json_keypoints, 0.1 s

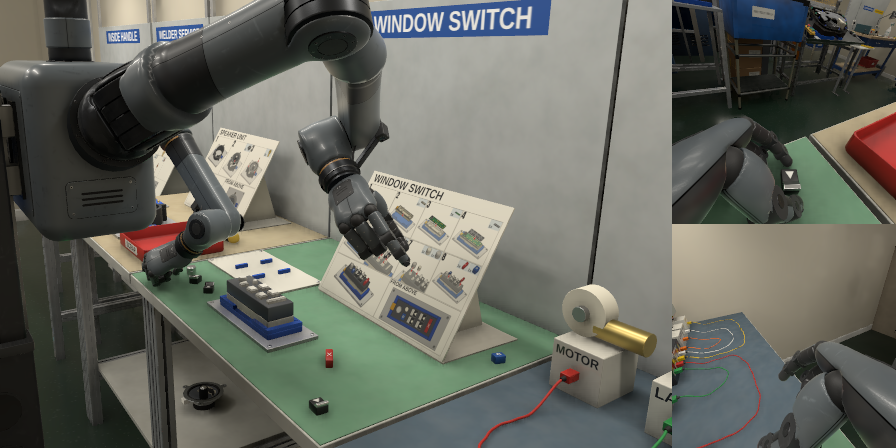R 397 -377 245, 44 -46 -77, -71 -70 1, 45, tips 17 4 124, 27 88 125, 6 44 75, -13 40 66. L 293 345 15, 27 63 -73, 96 -24 14, 21, tips 17 -21 123, 26 -72 125, 6 -44 75, -13 -40 67. Base. Camera -178 -1046 521, 55 79 -26, 82 -57 2
{"right": {"points": [343.6, -322.3, 337.8, 420.1, -354.1, 245.1, 373.9, -399.8, 245.5], "thumb": [17.0, 4.3, 123.5], "index": [27.3, 87.8, 124.9], "middle": [5.6, 43.7, 75.0], "ring": [-13.1, 40.5, 66.4]}, "left": {"points": [261.2, 269.4, 102.3, 312.9, 339.8, 17.5, 273.9, 349.7, 11.8], "thumb": [17.2, -20.7, 123.3], "index": [25.8, -72.0, 125.0], "middle": [5.6, -43.8, 74.9], "ring": [-13.1, -40.2, 66.6]}, "base": [0.0, 0.0, 0.000]}

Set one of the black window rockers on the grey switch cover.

{"right": {"points": [343.6, -322.3, 337.8, 420.1, -354.0, 245.0, 373.8, -399.9, 245.5], "thumb": [16.9, 4.6, 123.6], "index": [27.5, 88.0, 124.9], "middle": [5.6, 43.7, 75.1], "ring": [-13.3, 40.4, 66.5]}, "left": {"points": [260.7, 269.1, 102.2, 309.9, 340.1, 17.0, 275.9, 348.8, 12.0], "thumb": [17.2, -24.7, 123.3], "index": [25.8, -67.0, 125.0], "middle": [5.6, -44.5, 75.0], "ring": [-13.1, -40.3, 66.6]}}
